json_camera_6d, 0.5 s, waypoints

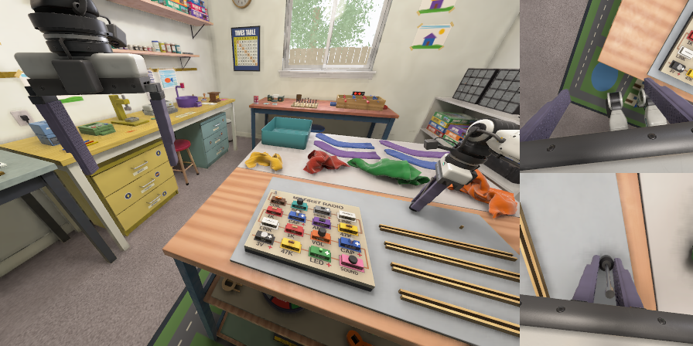R 526 103 579, -13 78 61, 63 -41 66, 24. L -236 -20 322, 0 85 53, 97 -12 19, 128. Base. Camera 430, 0 -85 -53
{"right": {"position": [0.526, 0.103, 0.579], "rotation": [-0.768, -0.470, 0.435, 0.627, -0.412, 0.661], "gripper": 0.024}, "left": {"position": [-0.236, -0.020, 0.322], "rotation": [-0.224, -0.517, 0.826, 0.975, -0.119, 0.190], "gripper": 0.128}, "base": [0.000, 0.000, 0.000]}

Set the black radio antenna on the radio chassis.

{"right": {"position": [0.450, 0.050, 0.556], "rotation": [-0.768, -0.470, 0.435, 0.627, -0.412, 0.661], "gripper": 0.000}, "left": {"position": [-0.236, -0.020, 0.322], "rotation": [-0.224, -0.517, 0.826, 0.975, -0.119, 0.190], "gripper": 0.128}, "base": [0.000, 0.000, 0.000]}
